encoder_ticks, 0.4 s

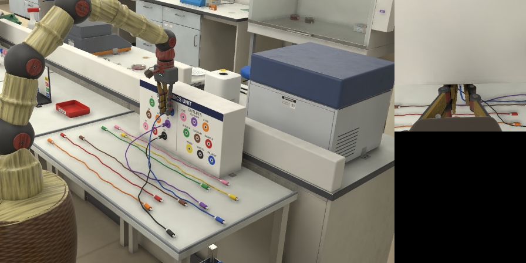R joints -3 16 22 79 0 59 2, 665 38 193, 5 0 -100, 2 -100 0, 12. Torso joints 131. Base. Camera -499 -1369 889, 63 67 -39, 74 -67 4
2009,2230,2300,2952,2046,2722,2076,12,131,0,0,2048

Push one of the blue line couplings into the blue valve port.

2009,2228,2301,2955,2046,2721,2076,0,131,0,0,2048
